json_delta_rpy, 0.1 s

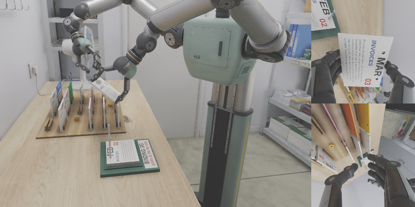R 477 -390 244, -4 64 -77, -73 51 46, 23, tips 0 -22 145, 23 19 147, 0 19 147, -23 19 146. L 536 -171 206, 51 -39 -77, 52 -57 63, 100, tips 0 61 145, 23 -57 147, 0 -57 147, -23 -56 147. Base. Camera 1026 614 485, -65 -68 -34, -73 68 3

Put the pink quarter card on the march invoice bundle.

{"right": {"position": {"x": -10.6, "y": -21.4, "z": -18.8}, "rotation": {"roll": -4.7, "pitch": -3.6, "yaw": 1.6}}, "left": {"position": {"x": 4.2, "y": 28.2, "z": -8.9}, "rotation": {"roll": 3.0, "pitch": 5.0, "yaw": 2.1}, "grip": 0.67}}
